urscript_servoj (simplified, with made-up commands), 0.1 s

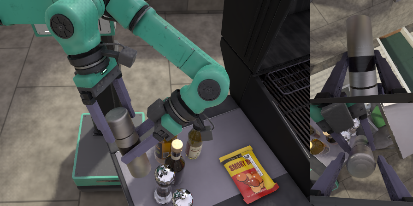R joints 111 -7 -84 64 94 -80 -168, 530 168 397, 32 28 -91, 86 -49 15, 67. L joints 123 -17 127 90 91 100 20, 552 183 333, 19 -71 -68, 95 -5 32, 49. Torso joints 859. Camera 864 229 906, -61 2 -80, 3 100 0
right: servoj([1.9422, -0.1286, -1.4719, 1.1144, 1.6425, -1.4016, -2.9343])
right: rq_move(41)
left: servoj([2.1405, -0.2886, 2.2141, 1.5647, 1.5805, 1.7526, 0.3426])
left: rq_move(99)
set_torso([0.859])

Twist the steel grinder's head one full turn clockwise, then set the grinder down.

right: servoj([1.9420, -0.1335, -1.4717, 1.1063, 1.6423, -1.4022, -2.9372])
left: servoj([2.1404, -0.2858, 2.2128, 1.5625, 1.5796, 1.7546, 0.3428])
left: rq_move(131)
